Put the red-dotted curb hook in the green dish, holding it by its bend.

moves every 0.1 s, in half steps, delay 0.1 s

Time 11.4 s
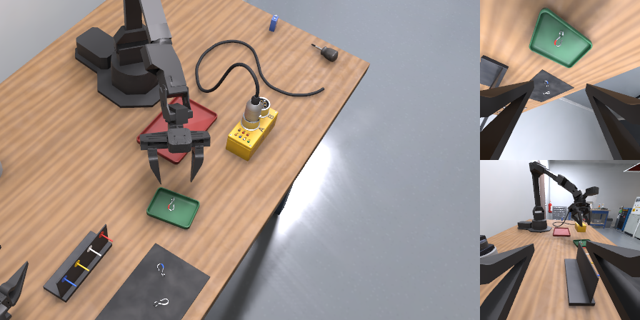C554 R428753367550509586587497451066 L503764420508584447599500516066

hold
hold
hold
hold
hold
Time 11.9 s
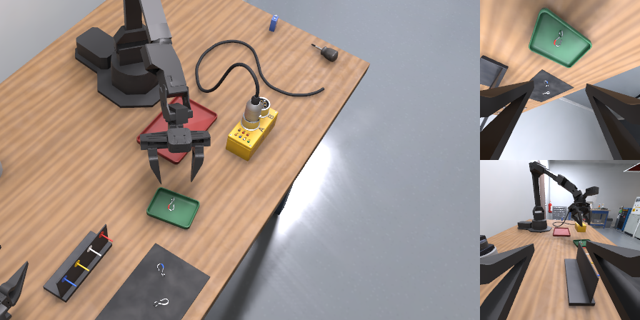C554 R428753367550509586587497451066 L503764420509584447599500515066

hold
hold
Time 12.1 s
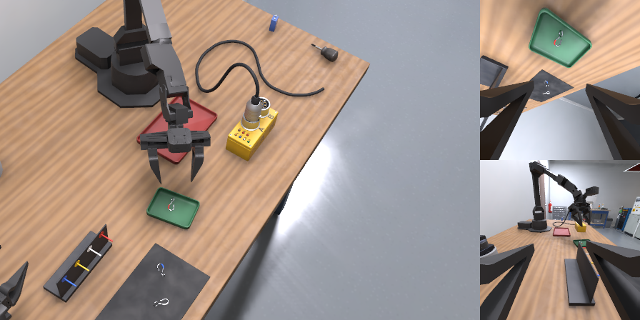C554 R428753367550509586587497451066 L503764420509584447599500515066

hold
hold
hold
hold
hold
hold
hold
hold
hold
R503486500502500496500
done
